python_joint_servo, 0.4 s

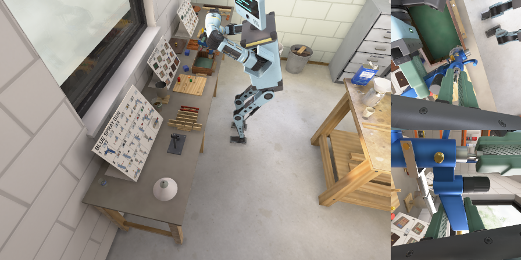R joints 72 44 -52 107 140 -37 6, 493 -48 1097, 8 99 5, -25 -3 97, 28. L joints 136 4 -88 89 111 -94 -41, 415 -57 1130, 3 -1 -100, -80 60 -3, 10. Torso joints 439. Base. Camera 255 1608 2079, 10 -60 -79, -98 -18 1
right.servo_j([1.263, 0.770, -0.900, 1.865, 2.449, -0.639, 0.103])
right.gripper.move(0.028)
left.servo_j([2.370, 0.074, -1.532, 1.557, 1.940, -1.633, -0.711])
left.gripper.move(0.010)
torso.move(0.439)
base.move(0.000, 0.000, 0.000)

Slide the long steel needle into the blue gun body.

right.servo_j([1.263, 0.772, -0.901, 1.869, 2.452, -0.636, 0.110])
right.gripper.move(0.000)
left.servo_j([2.361, 0.078, -1.547, 1.579, 1.923, -1.616, -0.702])
left.gripper.move(0.000)
